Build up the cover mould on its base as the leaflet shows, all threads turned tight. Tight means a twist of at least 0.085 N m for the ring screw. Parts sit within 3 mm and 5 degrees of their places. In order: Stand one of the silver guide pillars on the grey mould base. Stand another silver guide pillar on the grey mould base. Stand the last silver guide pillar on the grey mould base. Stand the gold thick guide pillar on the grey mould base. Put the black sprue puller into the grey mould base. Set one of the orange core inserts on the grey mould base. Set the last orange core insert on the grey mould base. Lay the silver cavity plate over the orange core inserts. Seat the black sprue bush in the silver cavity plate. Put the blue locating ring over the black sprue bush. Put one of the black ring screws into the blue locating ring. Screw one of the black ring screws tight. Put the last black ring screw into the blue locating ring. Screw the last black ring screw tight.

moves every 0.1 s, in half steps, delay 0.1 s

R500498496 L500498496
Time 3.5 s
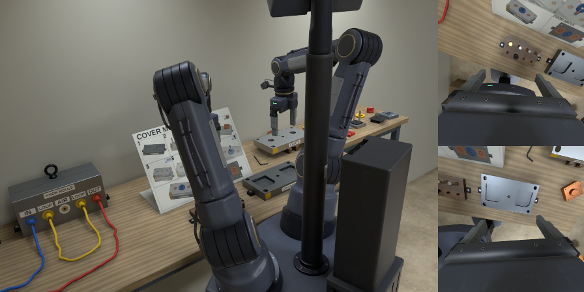C524 R553623558500600500567500574110e591543493 L482621508500600500567500574110e479544432

B500497499
B499489495
B499479491
L506500502 B498468486
B498457482
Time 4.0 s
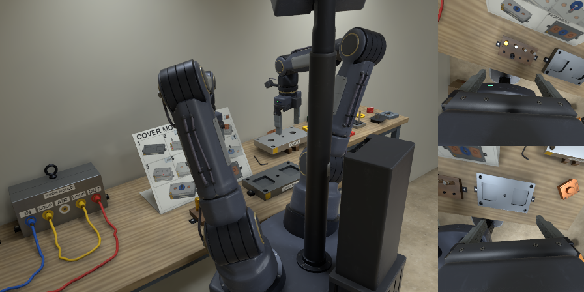C524 R559623561500600500568500573110e595543495 L487621512500600500568500573110e482544435

B497448478
B496440475
B495435472
R504500500 B495431470
B495429469
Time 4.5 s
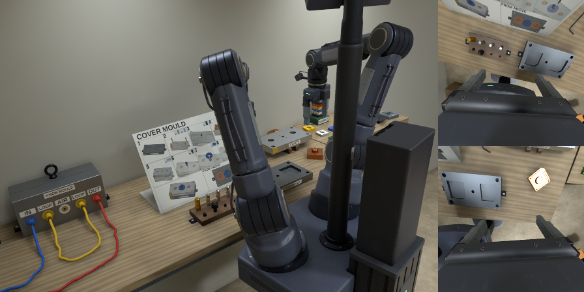C524 R591623580500600500574500567110e619543510 L516621537500600500574500567110e502544459

B494429469
B494429470
B495432471
L500498496 B496438473
B497446476
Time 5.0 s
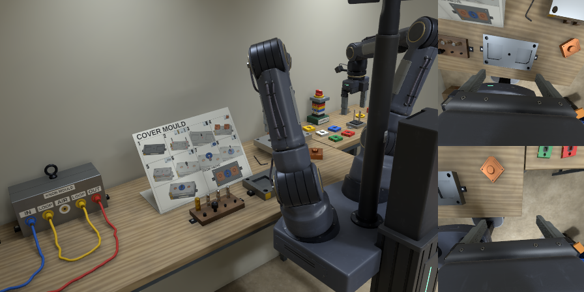C524 R633624598500600500581500559110e653543525 L553621564500600500581500559110e531544488

B497454481
B498463484
B498472488
B499485493
hold
